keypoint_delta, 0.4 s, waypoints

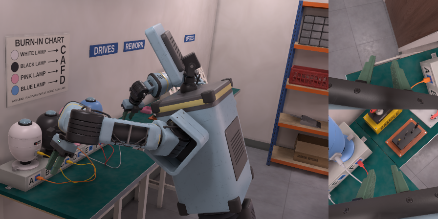R -141 613 1863, -29 88 38, 81 1 59, 34. L -353 624 1203, -35 89 -29, -63 0 78, 34. Base. Camera 807, 3 28 96, 99 -10 0

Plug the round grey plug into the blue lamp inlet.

R527505515525503527540503498 L500500500
